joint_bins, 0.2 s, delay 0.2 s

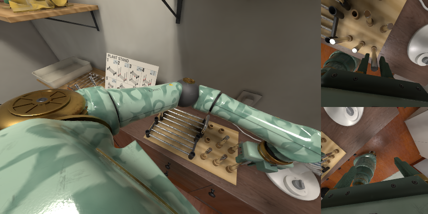R joints 47 70 -25 132 149 -147 123, 342 -334 1051, 0 0 -100, -18 -98 0, 110. L joints 82 -4 -88 81 108 -114 152, 428 -86 935, 6 4 -100, 49 -87 0, 30. Torso joints 345. Base. Head 46 49. Camera 119 56 1378, 46 47 -75, 72 -70 0

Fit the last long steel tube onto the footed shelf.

128 128 128 128 128 128 128 255 128 128 128 128 129 128 128 0 128 128 128 128 128 128
